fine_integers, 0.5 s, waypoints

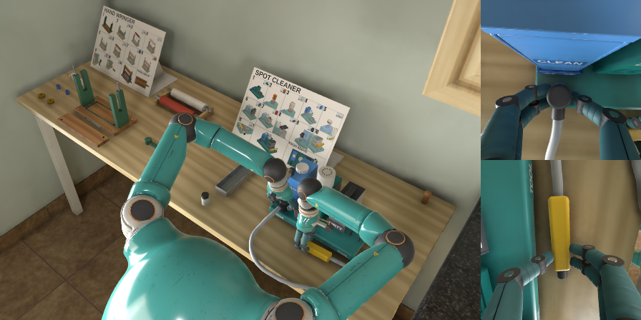R 470 -48 31, 0 -8 -100, -100 -8 0, 22, tips 0 -19 144, 12 20 146, -12 20 146. L 535 89 55, 32 0 -95, -1 -100 0, 25, tips 0 21 145, 12 -23 147, -12 -20 145. Base. Camera -340 -430 1219, 56 46 -69, 63 -77 0
47015,-4821,3058,22636,-20925,867,2155,0,-1869,14441,1151,2001,14585,-1151,1992,14604,53526,8851,5457,30981,-77,5129,2519,0,2059,14474,1152,-2300,14653,-1151,-2041,14536,0,0,0

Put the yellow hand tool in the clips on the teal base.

47024,-4816,3134,22630,-20944,876,693,0,846,13135,1152,-293,13641,-1152,-398,13572,53221,8979,6252,31069,-44,5104,4482,0,3198,14498,1152,-3197,14673,-1151,-2990,14640,-2,21,4
